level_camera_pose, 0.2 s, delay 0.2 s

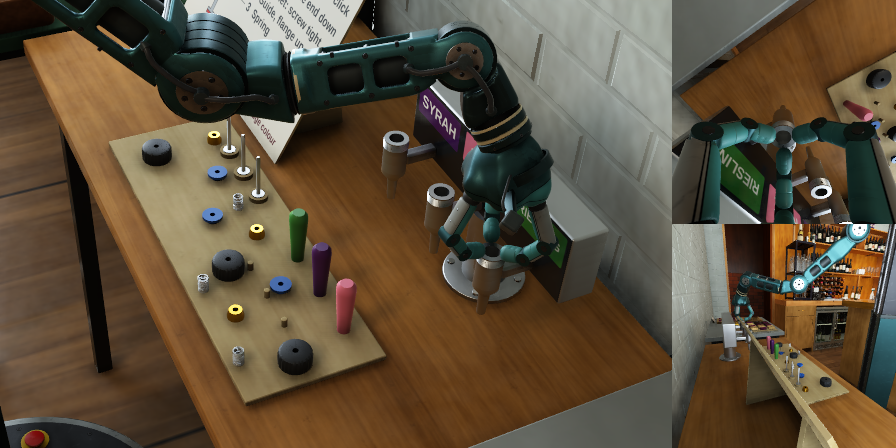R 213 841 918, -1 100 -2, -83 0 56, 22, tips 0 -19 136, 16 10 136, -17 10 136. Base. Camera 1010, 3 66 75, 100 -4 0
R553710480499600498417500556022t500500500i500500500m500500500 B500500500

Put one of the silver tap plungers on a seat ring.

R552706479499600498417500556024t500499500m499500501
